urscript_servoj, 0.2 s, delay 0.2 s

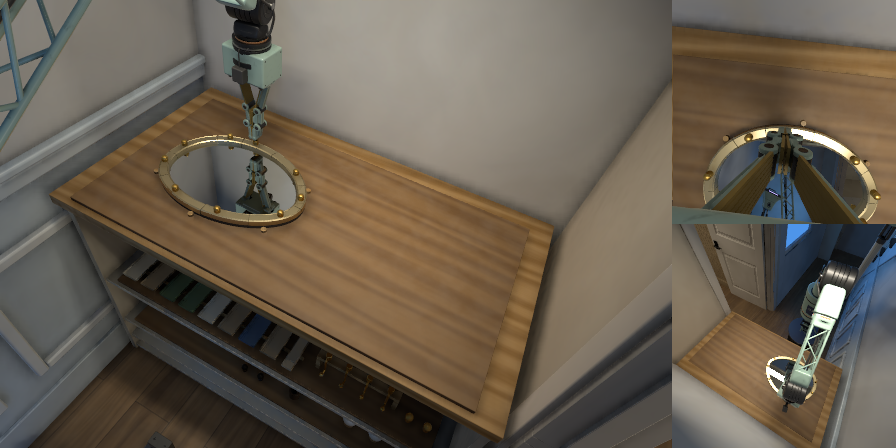R joints -9 56 71 0 52 10, 987 147 83, 0 0 -100, -2 -100 0, 0. Torso joints 142. Base. Camera 168 -455 817, 63 25 -73, 47 -88 10
servoj([-0.1529, 0.9856, 1.2400, -0.0029, 0.9126, 0.1792])
rq_move(255)
set_torso([0.142])
set_base([0.000, 0.000, 0.0000])

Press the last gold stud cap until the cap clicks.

servoj([-0.1528, 0.9892, 1.2402, -0.0028, 0.9091, 0.1791])
set_base([0.000, 0.000, 0.0001])
